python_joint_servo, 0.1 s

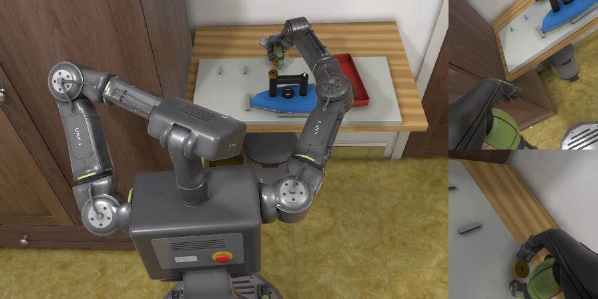R joints 104 31 -107 48 108 -54 -4, 698 -265 39, 0 0 -100, 95 32 0, 37, tips 15 21 124, 24 73 125, 6 73 126, -10 41 66, -22 39 59. L joints 131 13 -77 130 108 -95 120, 230 -7 132, -12 0 -99, -99 0 12, 96, tips 15 12 123, 21 -106 124, 4 -106 125, -13 -107 122, -28 -104 102. Torso joints 248. Base. Camera -554 -101 1074, 64 3 -77, -4 -100 -7
right.servo_j([1.812, 0.550, -1.871, 0.843, 1.881, -0.934, -0.074])
right.gripper.move(0.037)
right.move_thumb(0.015, 0.021, 0.124)
right.move_index(0.024, 0.073, 0.125)
right.move_middle(0.006, 0.073, 0.126)
right.move_ring(-0.010, 0.041, 0.066)
right.move_little(-0.022, 0.039, 0.059)
left.servo_j([2.286, 0.227, -1.336, 2.277, 1.892, -1.658, 2.086])
left.gripper.move(0.096)
left.move_thumb(0.015, 0.012, 0.123)
left.move_index(0.021, -0.106, 0.124)
left.move_middle(0.004, -0.106, 0.125)
left.move_ring(-0.013, -0.107, 0.122)
left.move_little(-0.028, -0.104, 0.102)
torso.move(0.248)
base.move(0.000, 0.000, 0.000)

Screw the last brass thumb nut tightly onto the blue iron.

right.servo_j([1.813, 0.550, -1.871, 0.843, 1.881, -0.935, -0.074])
right.gripper.move(0.028)
right.move_thumb(0.015, 0.026, 0.124)
right.move_index(0.024, 0.068, 0.125)
right.move_middle(0.006, 0.068, 0.126)
right.move_little(-0.021, 0.039, 0.059)
